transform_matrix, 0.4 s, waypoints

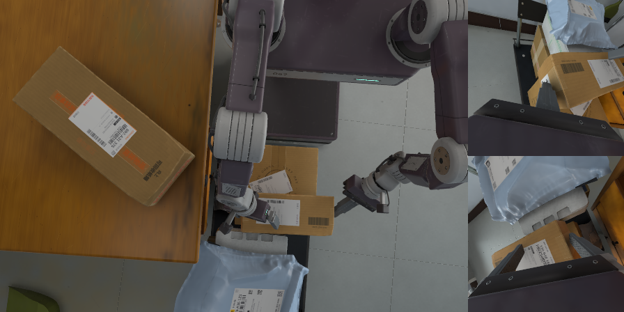R 517 -130 593, 31 30 -90, -18 -91 -36, 110. L 483 113 548, 52 -45 -73, -43 -87 23, 0. Camera 434 -213 1704, -9 0 -100, -7 100 1
right matrix: 0.934 -0.182 0.307 0.517 -0.276 -0.914 0.299 -0.130 0.226 -0.364 -0.904 0.593; gripper: 0.110
left matrix: 0.739 -0.434 0.515 0.483 -0.202 -0.872 -0.446 0.113 0.643 0.226 -0.732 0.548; gripper: 0.000

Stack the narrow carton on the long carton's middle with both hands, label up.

right matrix: 0.933 -0.185 0.309 0.517 -0.285 -0.904 0.319 -0.124 0.221 -0.385 -0.896 0.607
left matrix: 0.732 -0.450 0.511 0.484 -0.206 -0.862 -0.463 0.108 0.649 0.234 -0.724 0.564
